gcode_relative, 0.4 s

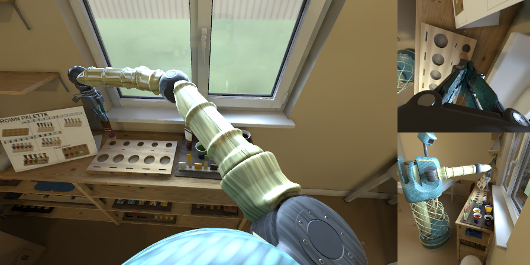R 980 -27 239, -2 0 -100, 77 -64 -1, 3. Base. Head -37 42. Camera 118 -50 741, 60 -44 -67, -60 -80 0

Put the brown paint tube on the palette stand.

G91 G1 X15.2 Y12.5 Z-20.8 A0.0 B0.0 C0.0 S0.0
